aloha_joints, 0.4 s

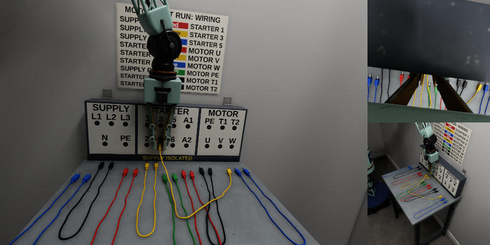R joints 29 48 103 14 26 -65, 756 -358 90, 12 5 -99, 41 -91 0, 22. Torso joints 201. Base. Camera 155 -617 337, 93 27 -24, 29 -95 7
[0.500, 0.833, 1.794, 0.236, 0.446, -1.136, 0.13, 0.201, 0.000, 0.000, 0.000]

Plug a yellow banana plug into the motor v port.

[0.528, 0.811, 1.760, 0.219, 0.502, -1.129, 0.11, 0.201, 0.000, 0.000, 0.000]
